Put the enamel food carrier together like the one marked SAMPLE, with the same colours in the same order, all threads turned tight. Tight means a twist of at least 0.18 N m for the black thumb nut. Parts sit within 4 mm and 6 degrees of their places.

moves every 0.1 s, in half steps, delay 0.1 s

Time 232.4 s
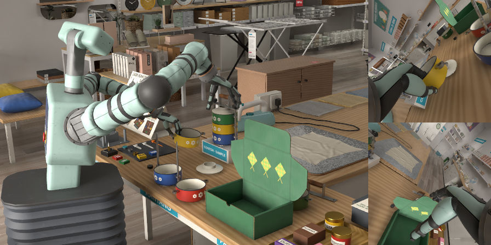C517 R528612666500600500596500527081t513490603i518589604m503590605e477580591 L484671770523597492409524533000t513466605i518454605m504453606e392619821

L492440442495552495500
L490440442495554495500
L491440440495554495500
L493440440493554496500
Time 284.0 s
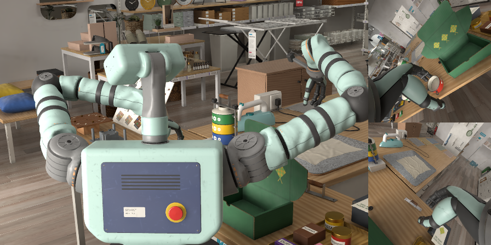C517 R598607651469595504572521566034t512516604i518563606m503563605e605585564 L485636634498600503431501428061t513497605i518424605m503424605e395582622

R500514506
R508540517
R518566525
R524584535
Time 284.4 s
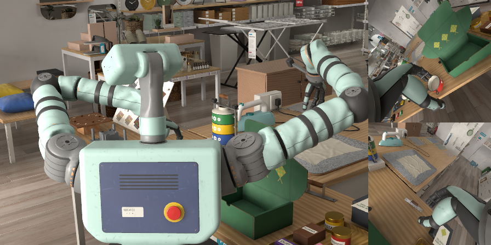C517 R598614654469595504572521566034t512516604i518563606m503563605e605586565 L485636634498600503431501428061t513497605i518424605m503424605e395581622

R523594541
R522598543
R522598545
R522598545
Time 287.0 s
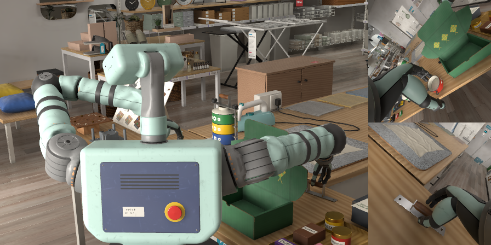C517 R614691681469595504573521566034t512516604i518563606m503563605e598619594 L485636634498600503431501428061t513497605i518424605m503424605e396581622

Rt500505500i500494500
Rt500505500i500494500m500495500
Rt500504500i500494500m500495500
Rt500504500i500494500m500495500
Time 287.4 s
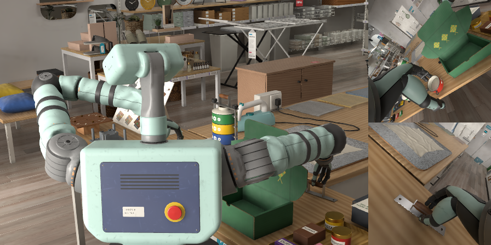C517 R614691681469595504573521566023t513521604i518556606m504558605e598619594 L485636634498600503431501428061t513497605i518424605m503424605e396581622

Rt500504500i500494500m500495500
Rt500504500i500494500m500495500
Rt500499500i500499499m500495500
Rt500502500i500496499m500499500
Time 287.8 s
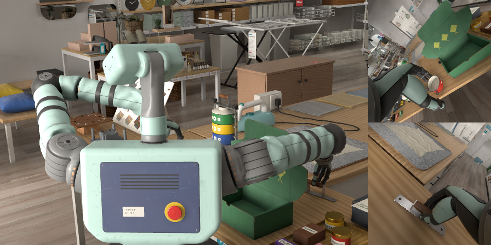C517 R614691681469595504573521566015t513524605i518551606m504552605e598619594 L485636634498600503431501428061t513497605i518424605m503424605e396581622

Rt501508498i500494498
Rt501513497i499492498m500499499
Rt501515496i499490497m500497498
hold
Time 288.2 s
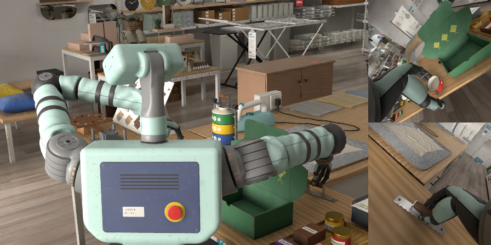C517 R614691681469595504573521566014t513524605i518550606m503551606e598619594 L485636634498600503431501428061t513497605i518424605m503424605e396581622

Rt502514496i500489496m500496498
hold
hold
R497480497
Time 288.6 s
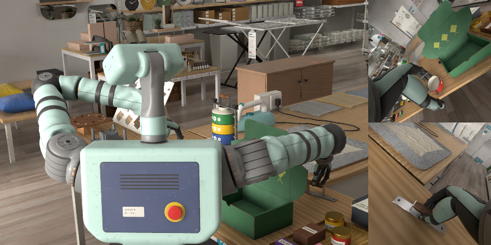C517 R614691681469595504573521566013t512525605i519549606m503551605e598619594 L485636634498600503431501428061t513497605i518424605m503424605e396581622

R497464497
R499452498
R497446497
R497452497
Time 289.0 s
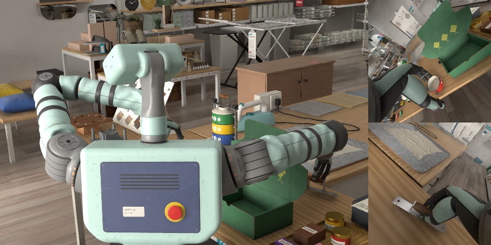C517 R614685681469595504573521566013t512524605i519549606m503551605e599615592 L485636634498600503431501428061t513497605i518424605m503424605e395581622

R497466497
R498480500
hold
hold
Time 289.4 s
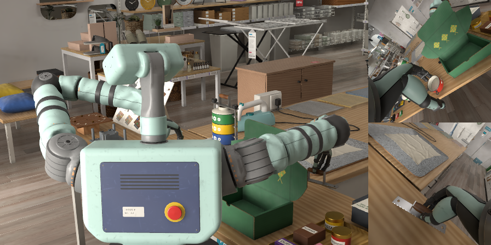C517 R613678681469595504573521566013t512524605i519549606m503551605e600612591 L485636634498600503431501428061t513497605i518424605m503424605e396581622

hold
R490472491500496498500 L477494509499500498500t500498500i500502500m500503500
R483446487500494498500 L453490523497500497500t500492500i500508500m500508500
R471418482500490500500 L427484535495500495500t500499500i500501500m500501500
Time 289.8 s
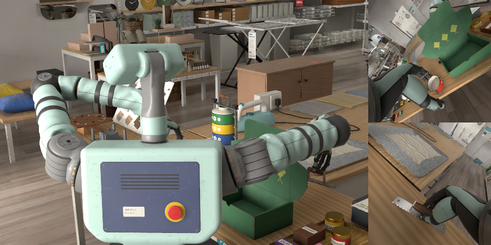C517 R613676680469595504572521566013t512524605i519549606m503551605e600611590 L484636635499600502431501428061t513497605i518424605m503425605e393582621

R465398477500488500500 L410480547494502492500t500494500i500503500m500501500
R463386476500486500500 L399480555494502492500t500498500i500503500m500504500
R463382476500486502500t503515496i498490497 L396480558493500494500t500496500
R463382474500486502500 L396480558491500494500t500496500i500505500m500505500
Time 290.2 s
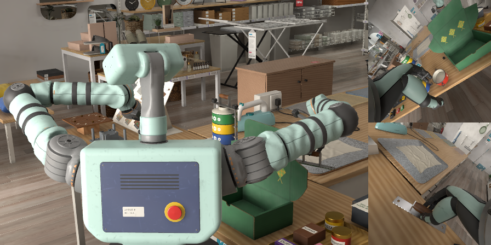C517 R607656676470595502566520572013t512524605i519549606m503551605e603600583 L465633645504600498430501429051t513492605i518429605m503429606e374588612

R463384474500484500500 L398478559491502494500t500496500i500504500m500503500
R463384476498484500500 L397478556493502494500
R463382476498484501500 L397480556493502494500t500499500
R461380476500484502500 L396480558493502494500t500498500i500502500m500501500
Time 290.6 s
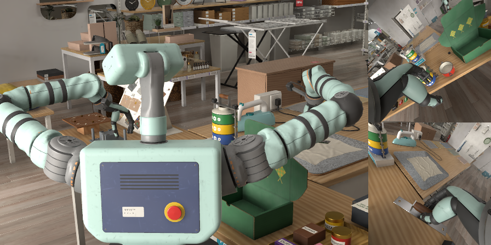C517 R599631671470595498558520579013t513525605i518550606m503551605e603592578 L443628658510599491430500429042t513488605i517434605m503434606e363592602

R459382475500486500500 L399486557493500494500t500499500i500501500
R451390475500484500500 L411508548494500492500
R435402473498482501500 L428534537492502492500
R412432471498484501500 L457542522
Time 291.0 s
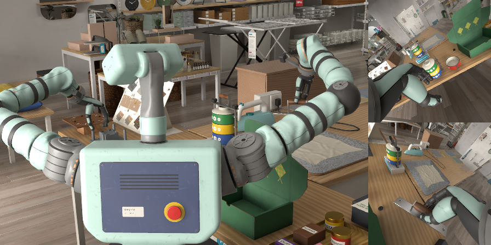C517 R590606666470595495548520586013t513525605i518550606m503551605e600584577 L421627671516598485429501430040t513487605i517435605m503435606e360596599

R394466471500484500500e487478503 L483536508496500499500
R390490472500484500500e488484505 L498520500e503502505
R399504474500486502500
R424506481500490502500
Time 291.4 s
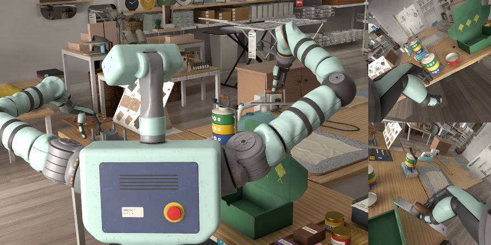C517 R568598660471595491537520591013t513525605i518550606m503551605e598579577 L415635674518597481428500430040t513487605i517435605m503435606e360599601

R452508488500494502500
R475504494
hold
hold
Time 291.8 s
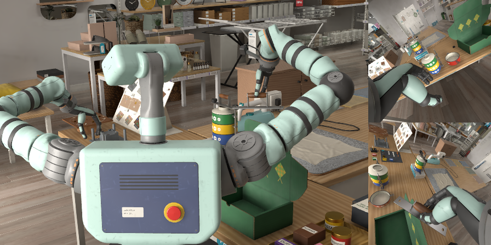C517 R556600657471595490533520592013t513525605i518550606m503551605e597579579 L415635674518597481428500430040t513487605i517435605m503435606e360599601

R500496498
hold
hold
R501496496 L501498496
R503498497 L501496494
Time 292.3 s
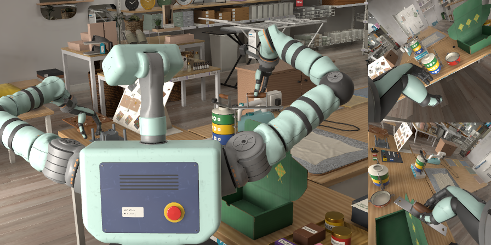C517 R556600657470595489533520592013t513525605i518550606m503551605e597579579 L416635674518597481428500430040t513487605i517435605m503435606e360599601

hold
hold
L500498498
hold
B500500499
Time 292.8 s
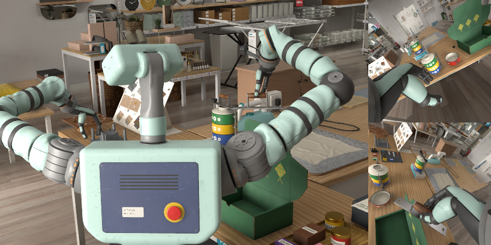C517 R556600657470595489533521592013t513525605i518550606m503551605e597579579 L416635674518597481428500430040t513487605i517435605m503435606e360598600

B500503495
B501508488
B501513481
B502517474
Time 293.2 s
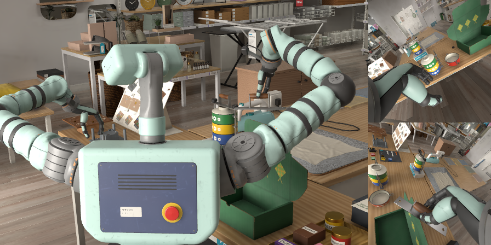C517 R558600655470595490535521591013t513525605i518550606m503551605e596579577 L418635675517597481427500432040t513487605i517435605m503435606e359598603

B503521468
B503525463
B504529457
B505532451
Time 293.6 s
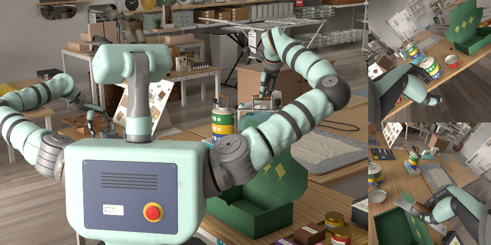C517 R560600649469595493544521587013t513525605i518550606m503551605e591579567 L423635683515597479420500440040t513487605i517435605m503435606e358599616

B505535447
B506539442
Rt501514495m500497499 B507542437
B507545433
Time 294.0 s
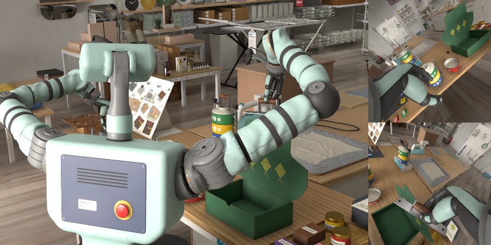C517 R562600637468595499559520578013t513525605i518550606m503551605e579579552 L433635695511597477411500455040t513487605i517435605m503435606e357599638

B507547429
B508549426
B509550424
B509551422
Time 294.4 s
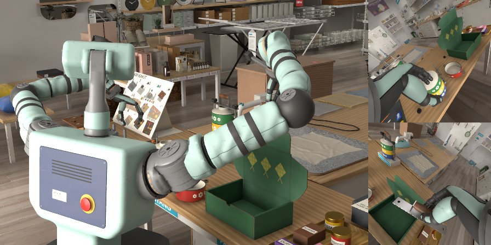C517 R562600621469595506575520563013t512525604i518550606m503552605e561579535 L449635707506597475403500476040t513487605i517435605m503435606e363599668

R500496500498500500500 B509553420
B509554418
B510554417
B510555417
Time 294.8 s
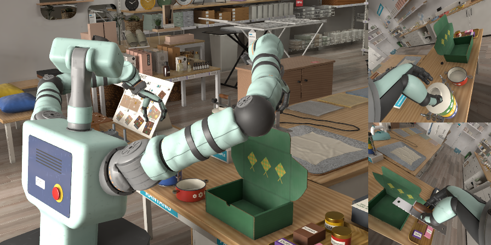C517 R558600605472595513588521542013t512525604i518550606m503552605e535579522 L470635715499597474400500501040t513487605i517435605m503435606e377599699

B509555418
B509554419
B509552420
B509551422
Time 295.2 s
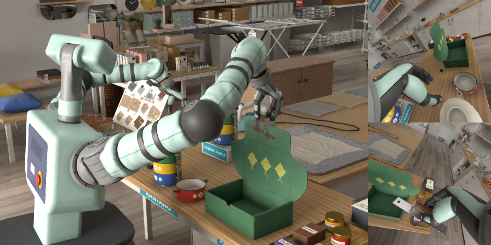C517 R550600590476595519596521519013t512525604i518550606m503552605e507579515 L492635719493597475403500526040t513487605i517435605m503435606e398599727

B509550424
B508548427
B507546431
B507544434
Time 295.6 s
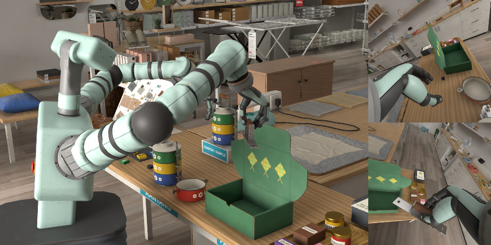C517 R540600578481595524598521496013t512525604i518550606m503552605e480579515 L514635717487597477412500548040t513487605i517435605m503435606e424599746

B507541438
B506538443
B505535448
B504531453
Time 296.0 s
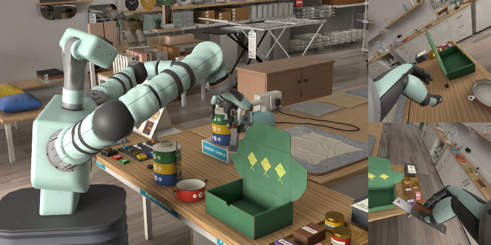C517 R529600570486595528595521478013t512525604i518550606m503552605e458579520 L530635712483597480423500563040t513487605i517435605m503435606e448599758

B504527458
Rt502513496i499488495m501496498 B503524464
R497498495 B503520470
B502516476
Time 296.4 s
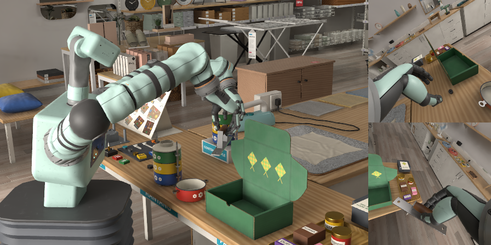C517 R522600566489595529592521466013t512525604i517550606m504551605e444579526 L540635706481597482431500572040t513487605i517435605m503435606e466598763

B501511483
B501507489
hold
hold
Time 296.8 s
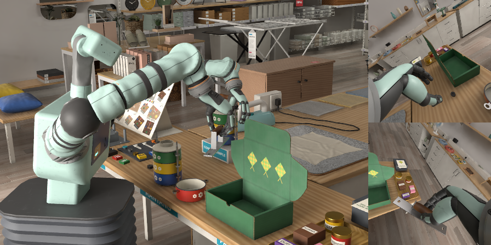C517 R519600565491595530590521462013t512525604i517550606m504551605e438579529 L544635704480597483435500576040t513487605i517435605m503435606e474598764

hold
hold
hold
hold
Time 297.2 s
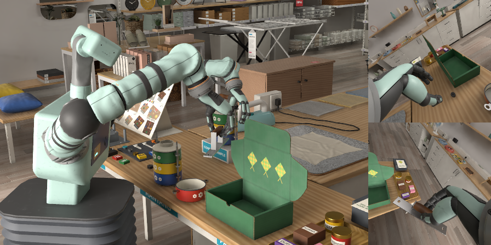C517 R519600564491595530590521462013t512525604i517550606m504551605e438579529 L543635704480597483434500576040t513487605i517435605m503435606e474598764

L501520496
L503546486
L507570479500502500500
L512588476
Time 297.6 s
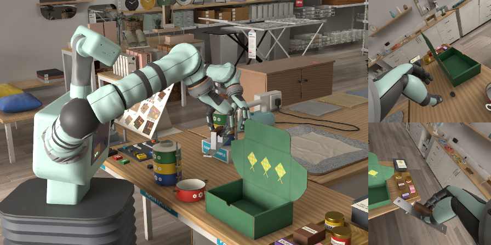C517 R519600565491595530590521462013t512525604i517550606m504551605e438579529 L544642702480597483435500576040t513487605i517435605m503435606e475601764

L513598474500502500500
Rt503514496i500489496m500497499 L509600473
L505592472499502498500e526542480
L503582474
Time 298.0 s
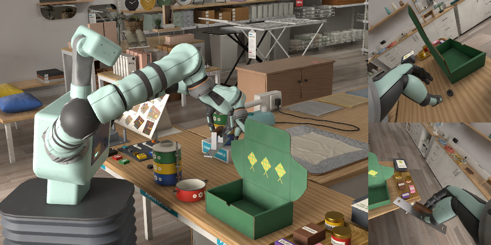C517 R519600565491595530590521462013t512525604i517550606m504551605e438579529 L547665696479596483436499577040t513487605i517435605m503435606e480610761

L498572477500502498500
L496566476
L494564476
L494562476500502500500
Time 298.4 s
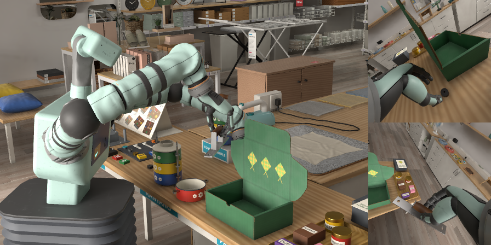C517 R519600564491595530590521462013t512525604i518549606m504551605e438579529 L548681691480597484437500578040t513487605i517435605m503435606e484619757

L495550480
L493536486
L494518490
hold
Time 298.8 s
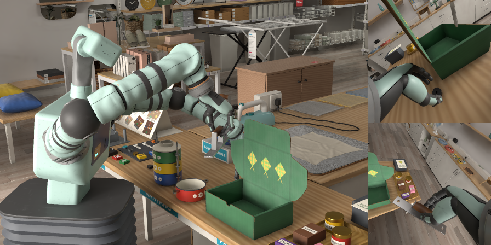C517 R519600564491595530590521462013t512525604i518549606m504551605e438579529 L547692686479596484438500578040t513487605i517435605m503435606e486626754

hold
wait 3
L500496502
hold
hold
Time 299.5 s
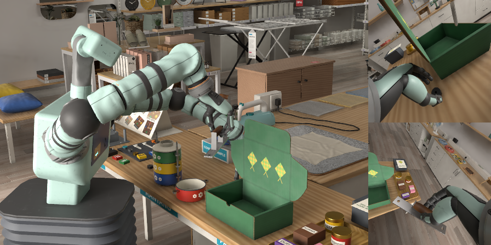C517 R519600564491595530590521462013t512525604i518549606m504551605e438579529 L547692686479597484438500578040t513487605i517435605m503435606e487626753

hold
L500512500
L500526500
L500528500
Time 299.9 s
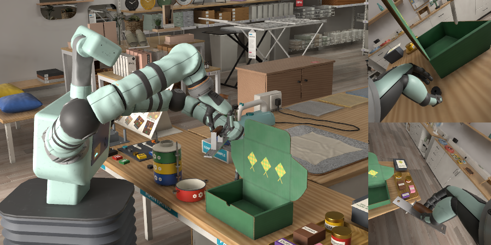C517 R519600564491595530590521462013t512525604i518549606m504551605e438579529 L547695686479596484438500578040t513487605i517435605m503435606e487627753

L500524502500500498500e504514491
L498512501e504506493
Rt504514496m500496499 L496502501m500499500e501504496
Le501504496
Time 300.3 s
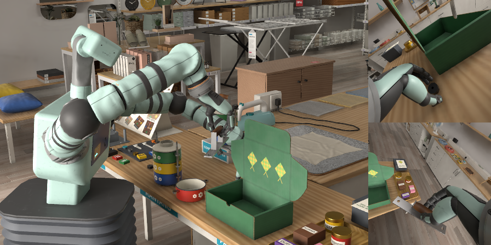C517 R519600564491595530590521462013t512525604i518549606m504551605e438579529 L547699687480597484438500578040t513487605i517435605m504435605e487630752

Lt500497500i500503500m500503500
Lt500492500i500509500m500509501
Lt500488500i500512500m500511501
Lt500489500i500508500m500512500
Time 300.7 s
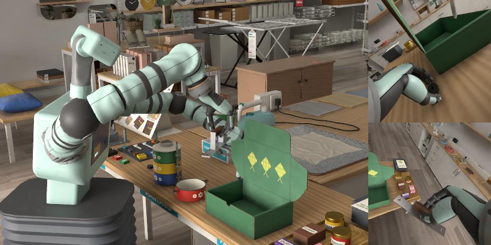C517 R519600564491595530590521462013t514524605i518550606m504550605e438579529 L548699686481597484438501578031t513483605i517440606m504438605e487630752

Lt500495500i500506500m500506500
Lt500501500i500501500m500505500
Lt500495498i500506498m500501499
Lt501488496i500508497m500503499
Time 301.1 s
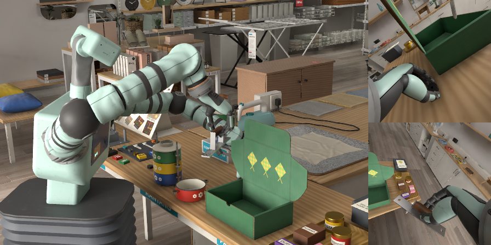C517 R519600564491595530590521462013t514524605i518550606m504550605e438579529 L547699686480597484438501578021t513479605i518445606m504445605e487630752

Lt501483495i500510497m500503499
Lm500504499
Rt501514496i499490496 Li499510497
Lt502486496
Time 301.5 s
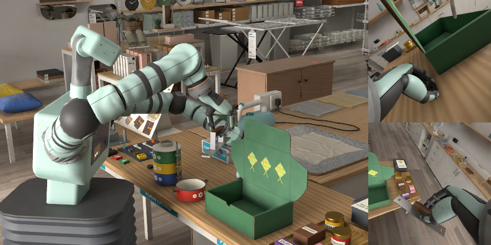C517 R519600564491595530590521462013t514524605i518550606m504550605e438579529 L547699686480597484438500578018t512476604i518446605m504444605e487630752

Lm500505499
L498498501
L499484504
L499466506
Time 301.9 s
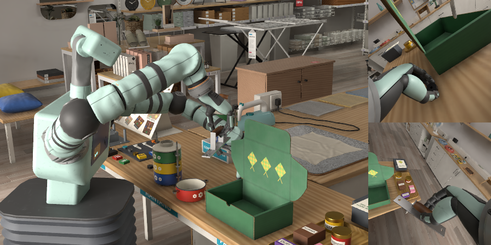C517 R519600564491595530590521462013t513525604i517550606m504551605e438579529 L547699687480597484438500578018t512476604i518446605m504445605e487630752

L501450513
L501442519
L500450516
L501466513
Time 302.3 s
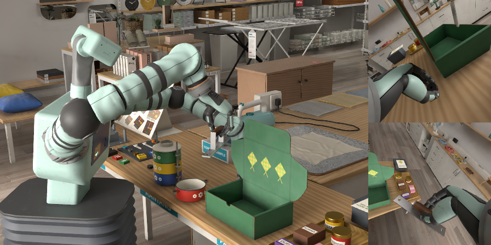C517 R519600564491595530590521462013t513525604i517550606m504551605e438579529 L548688690480597484438500578018t512476604i518446605m504445605e486625754

L500482506
hold
hold
hold
R499504520 L497478503500496500500
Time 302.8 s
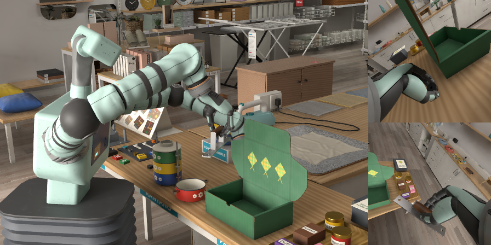C517 R519600564491595530590521462013t513525604i517550606m504551605e438579529 L548686691480597484438500578018t512476604i518446605m504445605e485623755

R501514544 L498456508500490500500
R505524569 L499434512500486500500e491454512
R508532589502502500500 L500414516500482500500
R509536601 L499402518498478500500
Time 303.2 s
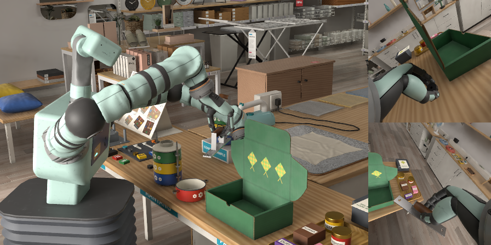C517 R520604573491595529590521462013t513525604i517550606m504551605e442579531 L549677692481597483433500574018t512476604i518446605m504445605e484616758

R510538606 L499396518498476500500t503486496
R508540605502500500500 L499392520500476500500
R508544599 L497396518500476500500
R507556578 L498404516500478502500
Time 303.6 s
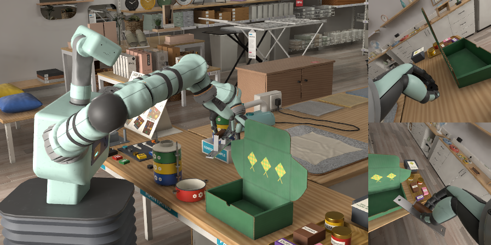C517 R522613597490595530589522461013t513525604i517550606m504551605e454578538 L549655697485597479421501561018t513476604i518446605m504445605e478604762

R505568553502502499500 L498414514500480502500
R501558527 L498436508500486500500
R498540508 L499458504502492500500
R496518499502500500500 L498478501502496500500
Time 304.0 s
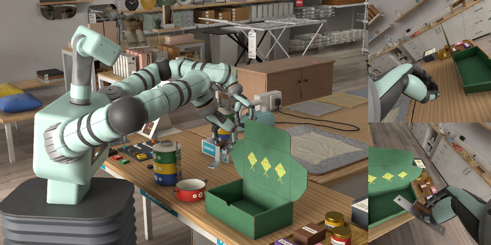C517 R524627610491595531589522460013t513525604i517550606m504551605e463583544 L549637700488596477412500548018t514476604i518446605m504445605e474597764

R496502499t500514496i500490497m500496498
hold
hold
hold
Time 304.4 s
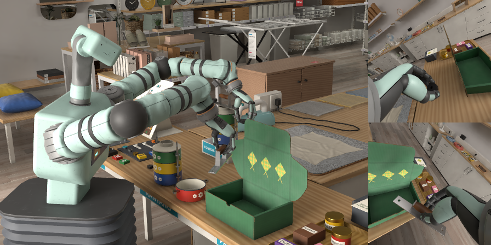C517 R524630610490594532589522461013t512525604i518550606m504551605e463584544 L549635700488597477412500547018t514476604i518446605m504445605e473596763

hold
R497496495
L497496497
Rt503514497
